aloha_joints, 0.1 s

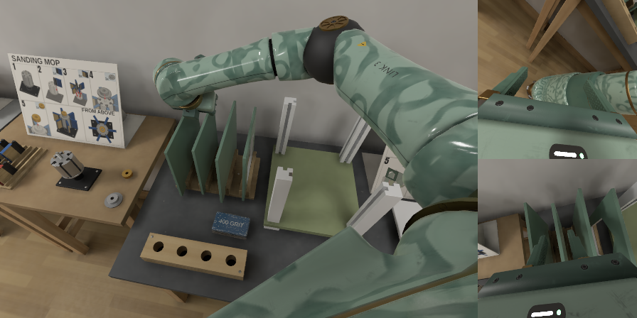R joints 88 24 -106 79 82 -94 -47, 603 -213 1083, 45 -38 -81, -64 -77 0, 40. L joints -45 35 -2 77 -57 49 -119, 110 351 786, 54 -58 -62, -41 -82 40, 110. Torso joints 484. Base. Head -30 51. Camera 93 -38 1516, 55 -31 -78, -50 -87 0
[-0.779, 0.619, -0.026, 1.344, -0.989, 0.859, -2.078, 1.00, 1.544, 0.418, -1.849, 1.372, 1.428, -1.647, -0.825, 0.36, 0.484, 0.000, 0.000, 0.000, -0.522, 0.889]

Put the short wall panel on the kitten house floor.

[-0.779, 0.620, -0.027, 1.344, -0.990, 0.859, -2.077, 1.00, 1.489, 0.398, -1.858, 1.327, 1.369, -1.596, -0.831, 0.36, 0.484, 0.000, 0.000, 0.000, -0.521, 0.889]
